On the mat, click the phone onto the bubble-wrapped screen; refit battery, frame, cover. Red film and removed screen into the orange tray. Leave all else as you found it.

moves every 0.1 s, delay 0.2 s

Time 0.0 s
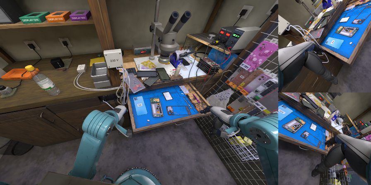C549 R582607295500600500515500599096t515488623i521606624m504606625e603600217 L479615303500600500485500401096t515512623i521394624m504394625e442614236

hold
B501497503
B502490510
B504481519
B506472529
B508463538
B510455545
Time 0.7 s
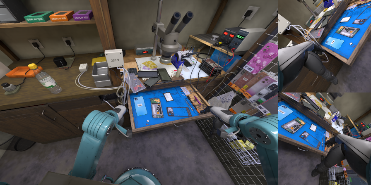C549 R582607295500600500515500599096t515488623i521606624m504606625e603600217 L480615303500600500485500401096t515512623i521394624m504394625e443614236

B512448551
B514444557
B515440562
B516437565
B516436566
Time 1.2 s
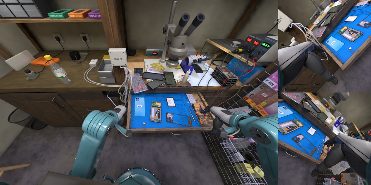C549 R582607295500600500515500599096t515488623i521606624m504606625e603600217 L479615303500600500485500401096t515512623i521394624m504394625e443614236

B516436565
B516438564
B515441561
B513445557
B512450551
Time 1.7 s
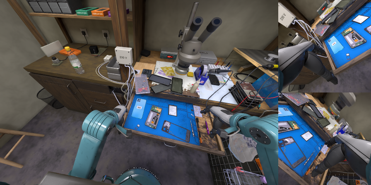C549 R582607295500600500515500599096t515488623i521606624m504606625e603600218 L479615303500600500485500401096t515512623i521394624m504394625e442614236

B510456544
B508464537
B506472528
B504481519
B502491509
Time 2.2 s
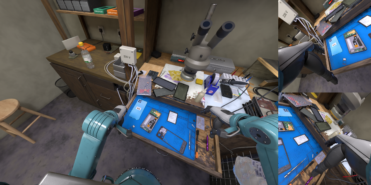C549 R582607295500600500515500599096t515488623i521606624m504606625e603600218 L479615303500600500485500401096t515512623i521394624m504394625e442614236

hold
hold
hold
hold
hold
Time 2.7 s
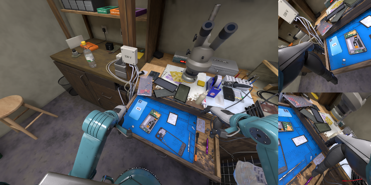C549 R582607295500600500515500599096t515488623i521606624m504606625e603600217 L479615303500600500485500401096t515512623i521394624m504394625e442614236

R497501501500499500500 L497500502501501500500m500501500
R485507505500493500500t500506501i500494501m500494500 L484498514503504499500t500494501i500506501m500506500e471499513
R472512510500486500500t500511501i500489501m500488500 L470496526506507498500t500489501i500511501m500512500e444495523
R465515513500482500500t500511501i500488501m500488500 L462494532508508497500t500488501i500512501m500512500e442492518
R464516512500482500500t500505500i500496500m500495500 L462493532509508497500t500488500i500512500m500512500e453490507
R465515512501482500500t500502500 L462494532509508498500t500488500i500511500m500512500
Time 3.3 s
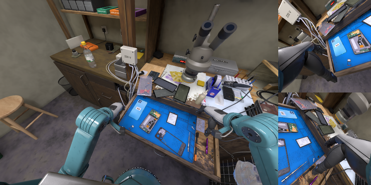C549 R574610298500600500501500600085t515496624i521596626m504597625e601602221 L471614311502600506478506403085t515504624i521404626m504403625e425612242

R464515512501482501500t500508501i500496500m500497500 L462495532509509498500t500488500i500510500m500512500
R464516512500482501500t500502500i500499500m500498500 L462495532509509497500t500488500i500511500m500512500
R464515512500482501500t500505500i500498500 L464495530508508497500t500489500i500511500m500512500
R464515513501483501500t500512500i500493501m500496500 L477496518505504499500t500490500i500510500m500507500
R465515513501483500500t500501500i500498500m500498500 L492498506t500498500m500505500
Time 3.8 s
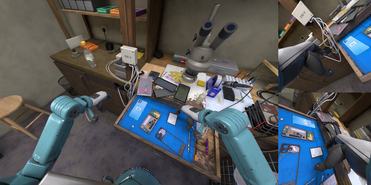C549 R554619305500600500468500595074t515504625i521592626m504593625e596604229 L451611329509597521464523410049t515485625i521421626m504422625e405605244

R465515512501482500500t500495500i500501500m500499500 L500500501501500500500t500497500m500503500
R465515512500482501500i500504499m500501500 Lt500499500i500503500m500501500
R465515512500482501500 Lt500491498i500507498m500503499
R464515512500482501500 Lt500499500i500501500m500501500
R464516512501483501500 Lt500500501i500498500
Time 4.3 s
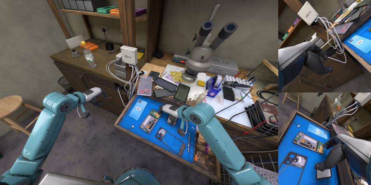C549 R535627312500600500438500579072t515503625i521591626m504591625e588605240 L447610332510597524462526411034t515478624i521430626m504429625e404604244

R467514511501484500500 Lt500502501
R480509507500490500500
R493503502
hold
hold
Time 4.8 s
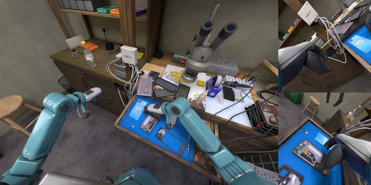C549 R520634317500600500420500561074t515503625i521592625m504591625e581604249 L447610332510597524462526411032t515477625i521430625m504430625e404604244

R500512500501500500500
R500522499
R500517498
R500506499
hold
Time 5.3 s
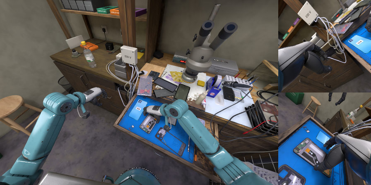C549 R520639317500600501420499561074t515503625i521592625m504591625e581605246 L447610332510597524462526411032t515477625i521430625m504430625e404605244

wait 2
R500501500
R500502501
R500503500
R500503500
R500504500
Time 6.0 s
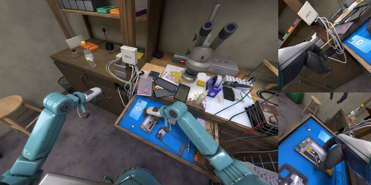C549 R520641317499600501420499561074t515503625i521592625m504591625e581605246 L447610332510597524462526411032t515477625i521430625m504430625e404605244

R500504500
R500504500t500500499
R500504500
R499504500
R500500500t500502500m500501500
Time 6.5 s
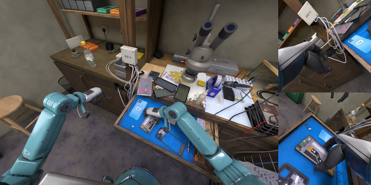C549 R520642317500600501420499561075t515501624i521592625m504591625e581606246 L447610332510597524462526411032t515477625i521430625m504430625e404605244

hold
Rt500503500
Rt500503501
hold
hold
R498498501500501501500t500501500i500494500m500495500
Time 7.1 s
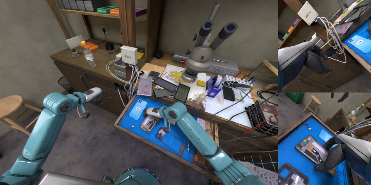C549 R520642317499600501420499561075t515502624i521592625m504591625e581606246 L447610332510597524462526411032t515477625i521430625m504430625e404605244

R498496502
Rt501500500i500499500m500495500
Rt500501500m500495500
Rm500495500
Ri500499500m499500500
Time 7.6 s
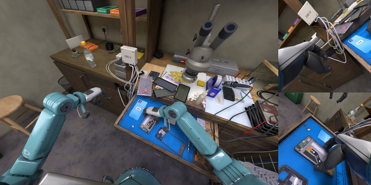C549 R520641317499600501421498561070t515502624i521589625m504585625e581605246 L447610332510597524462526411032t515477625i521430625m504430625e404605244

Rt500508501i500494501m500499500
hold
Rt500508500i500496500m500498500
hold
Ri500497500
Rt500508500i500496500m500496500
Rt501510500i500494500m500495500
Rt501510500i500494499m500495499
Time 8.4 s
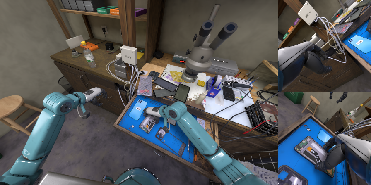C549 R520641317499600501421498561062t515507624i521583626m504584625e581605246 L447610332510597524462526411032t515477625i521430625m504430625e404605244

Rt501509499i500495499m500495499
Rt501511499m500494499
Rt501512499i500494499
Rt501513499i500493499
hold
Rt501515499i500492499m500493499
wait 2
R501483499499501500500 L516502498506501496500
R505467497499504500500 L531505496512502492500
R516467490500509500500 L538505495514502490500
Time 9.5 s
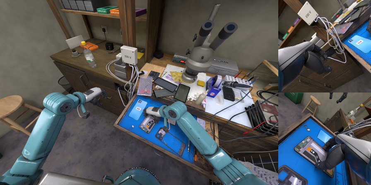C549 R520640317499600501421499561058t515509624i521580625m504583625e581605247 L448610332511596525462527412032t515477625i521430625m504430625e405606242

R528478482500513500500 L538505495514502490500
R535486479500516500500 L537505495514502491500
R536490478499517500500 L537505495515503490500
R535492478499518500500 L537506496515503490500
R535492478499518500500 L537507496514502490500
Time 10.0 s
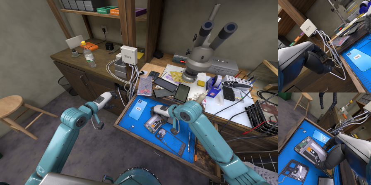C549 R532627310499600501436499577058t515509624i521580625m504583625e590605237 L468612331528583547466555424032t515477625i521430625m504430625e418611227

R536492478499518499500 L538506496514502490500
R533493480500517499500 L538506496514503490500
R521496487500511499500 L537506497514503490500
L537506498514502490500
L539508503514502491500
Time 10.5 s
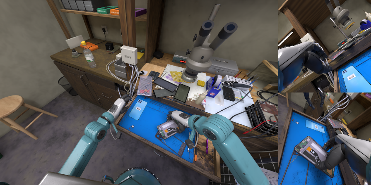C549 R550623298499600501464499593058t515509624i521580625m504583625e598603221 L489615329545562565475578443032t515477625i521430625m504430625e427612223

L538510511512502492500
L526512527508502494500
L514513538504501497500
L505508528502501499500
hold
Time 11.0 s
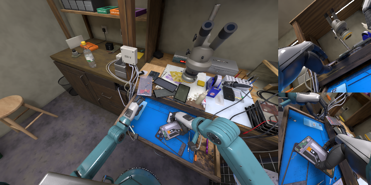C549 R551623298500600500465500594058t515509624i521580625m504583625e598603221 L507619337554540574486591461032t515477625i521430625m504430625e434614239

R500499499 L499500500
hold
hold
hold
L501500510t500497500
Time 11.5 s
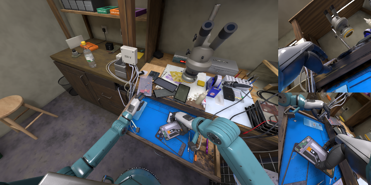C549 R551623298500600500465500594058t515509624i521580625m504583625e598603221 L508621341555539574486591462032t515477625i521430625m504430625e434614242

L503500521t500492498i500503499m500502499
L504500526t500498500i500502500m500502500
L503500525t500496499i500502500m500501500
L503500525t501492498i500505499m500502499
L503500523t500500501i500499500m500501500
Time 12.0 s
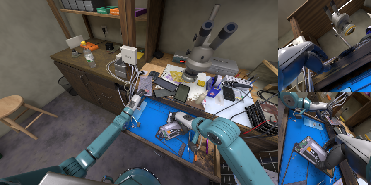C549 R551623298500600500465500594058t515509624i521580625m504583625e598603221 L510621351555539574486591462025t515472624i521432625m504431625e437613251

L502500514t500504501i500499501
Lt499506501
L500500500
hold
Lt500497500i500504500m500502500
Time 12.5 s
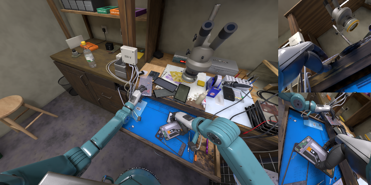C549 R551623298500600500465500594058t515509624i521580625m504583625e598603221 L511621358555539574486591462026t515473624i521432626m504432625e439611257

Lt500495500i500506500m500505500
Lt500495500i500506500
Lt500496500i500506500m500505500
Lt500496500i500506500m500505500
Lt500496500i500507499m500505500
Lt500496500i500507499m500505500
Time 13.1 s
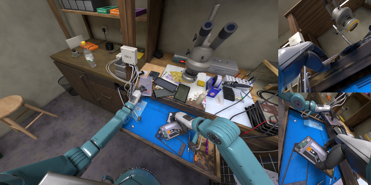C549 R551623298500600500465500594058t515509624i521580625m504583625e598603221 L510621358555539574486591462014t515468624i521440626m504438625e439611257

Lt500495500i500507500m500505500
Lt500499500i500507500m500506500
Li500504499m500507499
Lm500508498
Lt500492498i499507498m500504498
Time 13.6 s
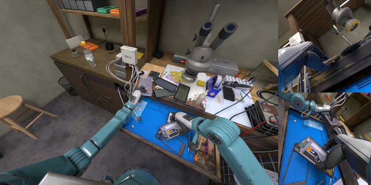C549 R551623298500600500465500594058t515509624i521580625m504583625e598603221 L510620358555539574486592462010t515469626i522445627m504442627e439611257

Lt501488497i499509497m500504497
hold
hold
hold
hold
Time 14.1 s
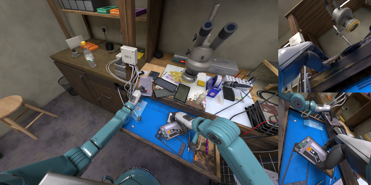C549 R551623298500600500465500594058t515509624i521580625m504583625e598603221 L511620358555539574486592462008t515468625i522446626m504443626e439611257

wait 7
L500492500507500499500
L500482499514500498500
L500476499517500498500
L500475498518500498500
L500475498519500498500
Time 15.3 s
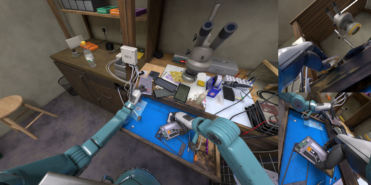C549 R551623298500600500465500594058t515509624i521580625m504583625e598603221 L510614357556524579488597478005t515466625i521447626m504445625e439611259

L500478499518500498500
L500486499511500498500
hold
hold
hold
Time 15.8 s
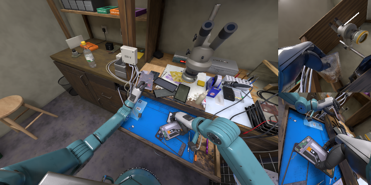C549 R551623298500600500465500594058t515509624i521580625m504583625e598603221 L510604357556503583492600502004t515466625i522447626m504446625e440609264

hold
L498499483500502500500
L495499466500505500500
L494500458500506500500
L494500458500506500500
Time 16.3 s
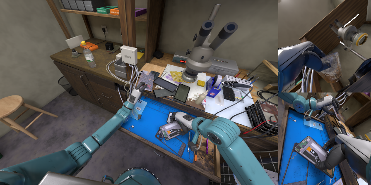C549 R551623298500600500465500594058t515509624i521580625m504583625e598603221 L509604350559504581492600502004t515466625i522447626m504446625e435611258

L495500459500507500500
L495500459500507499500e474499478
L496503459497507499500
L498506460494507499500
L500509461491508499500
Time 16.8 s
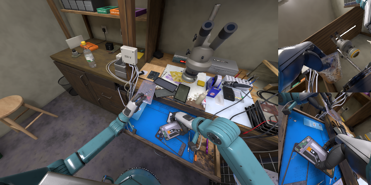C549 R551623298500600500465500594058t515509624i521580625m504583625e598603221 L507604327568505573492600500004t515466625i522447626m504446625e422612244

L501512462489508500500
L501514463488507500500
L501515466488506500500
L501518475488505501500
L501521485489504502500
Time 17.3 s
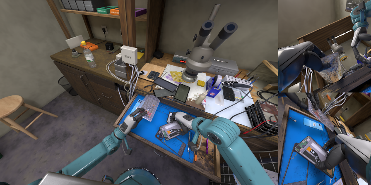C549 R551623298500600500465500594058t515509624i521580625m504583625e598603221 L507611306577519561491598481004t515466625i522447626m504446625e413609231

L501522494491502502500
L500521499492500503500
L500517501493500503500
L500513500494500502500
L500511500495500501500
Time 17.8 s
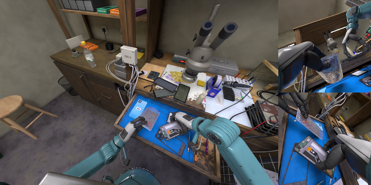C549 R551623298500600500465500594058t515509624i521580625m504583625e598603221 L508623302577533554486592465004t515466625i522447626m504446625e412609228

L500509500496499501500
L500508501497499501500
L500508500497500501500
hold
L500501500
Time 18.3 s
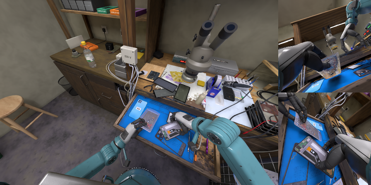C549 R551623298500600500465500594058t515509624i521580625m504583625e598603221 L508628302576538552485589458004t515466625i521447626m504446625e413609228

hold
hold
L501497501498500501500t500493498i499506498m500501500
L501494502496500502500t500496499i500500499m500498500
L501493502496500503500t500500499i500493500m500495501
L501493502496500503500t500501500i500491500m500494500
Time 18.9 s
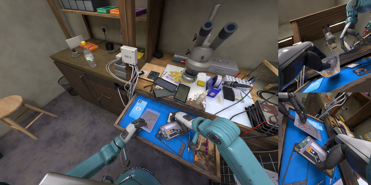C549 R551623298500600500465500594058t515509624i521580625m504583625e598603221 L508627303576541551483588455005t515466625i521447626m504445625e413609227

L501493502495501503500t500502500i499493499m500495500
L500493502495501504500i500497499m500498500
L500493501495500504500
L501493501496500503500
L501493502496501503500
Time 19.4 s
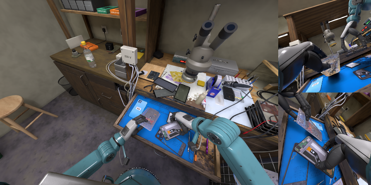C549 R551623298500600500465500594058t515509624i521580625m504583625e598603221 L508624303573550546477582448014t515468624i521439625m504439625e413608224

L501494502496501503500
L500496501497500502500
hold
L500500500
hold
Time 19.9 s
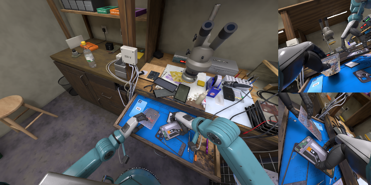C549 R551623298500600500465500594058t515509624i521580625m504583625e598603221 L508621304571556543473578443014t515468624i521439625m504439625e414608223

Lt500496500i500501501m500503500
Lt500494500i500504501m500505500
Li500505500m500505500
Lt500495500i500507500m500506500
Lt500495500i500507500m500506500
Lt500494499i500507499m500506499
Lt500493499i500509498m500507499
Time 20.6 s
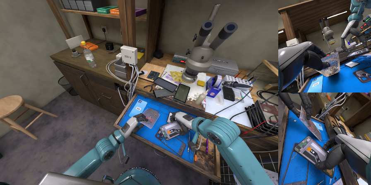C549 R551623298500600500465500594058t515509624i521580625m504583625e598603221 L508621304571556543473578443003t515463625i522444626m504445626e414608223

Lt501493498i499506498m501503498
Lt501489497i498508498m501504498
Lt501485496i498510497m501505497
hold
hold
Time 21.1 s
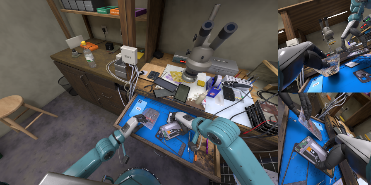C549 R551623298500600500465500594058t515509624i521580625m504583625e598603221 L508621304571556543473578443002t514464626i521447626m504447627e414608223

Lt502485495
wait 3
L497500493499500500500
L493501486498500500500
L491501483498501501500
L491501484498501501500
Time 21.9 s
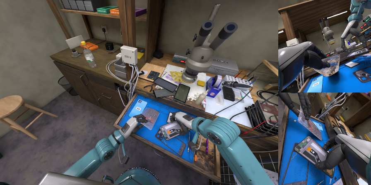C549 R551623298500600500465500594058t515509624i521580625m504583625e598603221 L507622302571556542473577443001t514463626i521447627m504447626e412607220

L491500484
L491500484498500500500
L491501484497501501500
L492501484
L491501483498501501500
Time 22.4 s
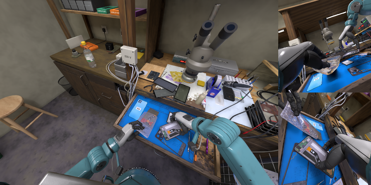C549 R551623298500600500465500594058t515509624i521580625m504583625e598603221 L502622293571558539472575440001t514463626i521447626m504447626e406603214

L491501483498501501500
L491501484498501501500
L491500485499501500500
L491500484499502500500
L491500484
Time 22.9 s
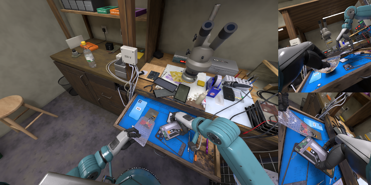C549 R551623298500600500465500594058t515509624i521580625m504583625e598603221 L497622284571561536469572438001t514463626i521447626m504448626e400597208

L491500484499502500500
L491500484499502501500
L491500484499502501500
L490500484499502501500
L490500484499502500500
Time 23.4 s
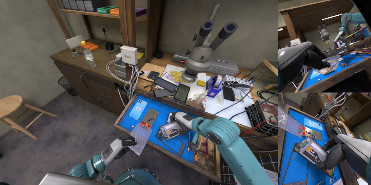C549 R551623298500600500465500594058t515509624i521580625m504583625e598603221 L492622275571562532466571438001t514463626i521447626m504448626e393589206

L491500485499502500500
L495500491
hold
hold
L500487505506498497500
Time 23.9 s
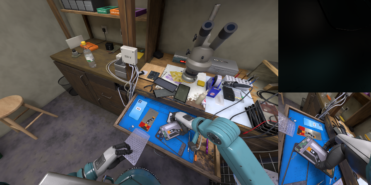C549 R551623298500600500465500594058t515509624i521580625m504583625e598603221 L488622268572563530464570438001t514463626i521447626m504448626e388584205

L501473509513495493500
L502470513516495493500
L504473516517496494500
L505477520518496495500
L507480523518496496500
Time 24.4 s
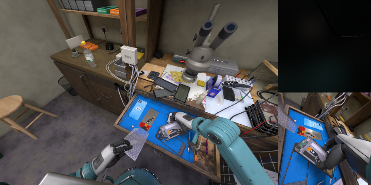C549 R551623298500600500465500594058t515509624i521580625m504583625e598603221 L489612273574550544474583450001t514463626i521447627m504448626e391586204

L510480530517496497500
L512481538516494497500
L514486544514493498500
L515493548511493499500
L515497550507492499500
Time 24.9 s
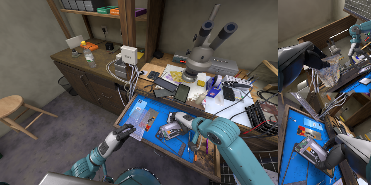C549 R551623298500600500465500594058t515509624i521580625m504583625e598603221 L494600290572528563483596477001t515463626i521446627m504448626e402600213

L515498550504491499500
L515497550503491499500
L515498550503492499500
L514499551502493500500
L513500552502494500500
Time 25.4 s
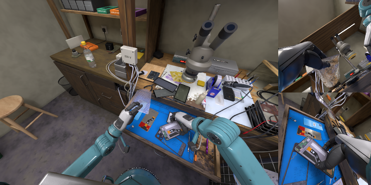C549 R551623298500600500465500594058t515509624i521580625m504583625e598603221 L502598318562518576488598486001t515463626i521446627m504448626e422612229

L511501552501495500500
L509503552500497500500
L507505552
L506508549498499500500
L504518536496499501500
